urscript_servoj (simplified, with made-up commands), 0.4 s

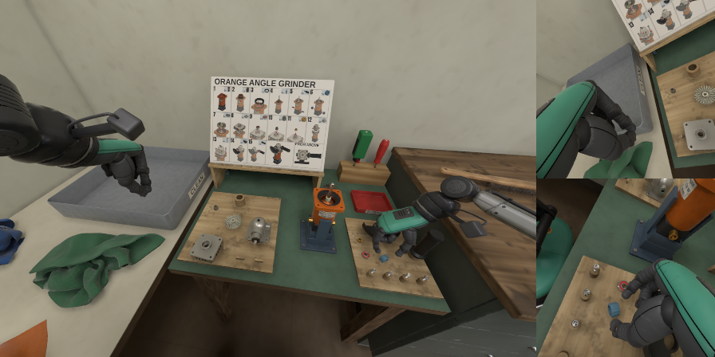R joints 32 71 -32 99 100 -78 -53, 408 -331 45, -23 -10 -97, 29 94 -17, 19, tips 15 23 124, 15 71 126, 6 43 74, -10 40 66, -21 39 60. L joints 78 81 -51 137 69 -87 61, 426 254 263, 1 0 -100, -99 -12 -1, 0, tips 14 -38 123, 19 -49 125, 7 -44 68, -10 -41 61, -22 -40 55. Torso joints 226. Base. Head 0 31. Camera 154 0 516, 77 0 -64, 0 -100 0
right: servoj([0.5622, 1.2425, -0.5655, 1.7318, 1.7441, -1.3586, -0.9325])
right: rq_move(204)
right: set_thumb([0.015, 0.023, 0.124])
right: set_index([0.015, 0.071, 0.126])
right: set_middle([0.006, 0.043, 0.074])
right: set_ring([-0.010, 0.040, 0.066])
right: set_little([-0.021, 0.039, 0.060])
left: servoj([1.3634, 1.4086, -0.8908, 2.3956, 1.2042, -1.5179, 1.0560])
left: rq_move(255)
left: set_thumb([0.014, -0.038, 0.123])
left: set_index([0.019, -0.049, 0.125])
left: set_middle([0.007, -0.044, 0.068])
left: set_ring([-0.010, -0.041, 0.061])
left: set_little([-0.022, -0.040, 0.055])
set_torso([0.226])
set_base([0.000, 0.000, 0.0000])
set_head([0.0002, 0.5488])

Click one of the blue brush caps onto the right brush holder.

right: servoj([0.7242, 1.0531, -0.6392, 1.5077, 1.7373, -1.6676, -1.1285])
right: set_middle([0.006, 0.043, 0.073])
right: set_little([-0.022, 0.039, 0.059])
left: set_thumb([0.014, -0.042, 0.122])
left: set_index([0.018, -0.051, 0.125])
left: set_little([-0.021, -0.040, 0.055])
set_base([0.000, 0.000, 0.0001])
